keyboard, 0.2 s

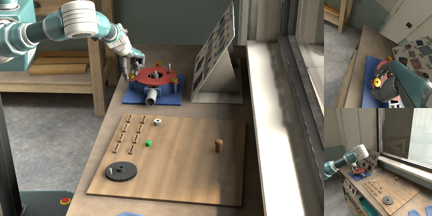R -143 832 1817, -1 100 1, 50 0 87, 33, tips 15 23 125, 24 71 125, 7 71 125, -10 40 66, -21 39 59. Base. Camera 906, -1 47 88, 100 3 0

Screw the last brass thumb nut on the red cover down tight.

> d1 w1 q11
